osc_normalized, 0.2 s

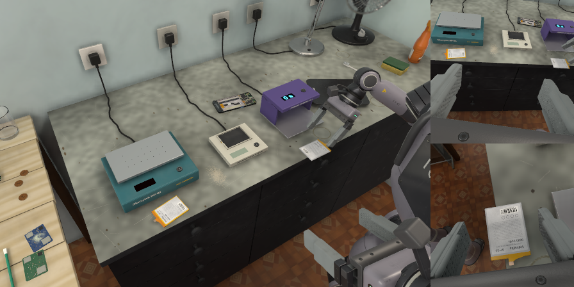R 213 -403 75, 52 28 -81, 49 -87 1, 84. L 361 79 337, 35 -82 -45, -93 -38 -3, 94. Camera 552 320 777, 0 -70 -72, -100 0 0

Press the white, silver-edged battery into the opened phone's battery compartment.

[0.005, 0.006, -0.073, 0.000, 0.000, 0.000, -0.66, 0.000, 0.000, 0.000, 0.000, 0.000, 0.000, -1.00]
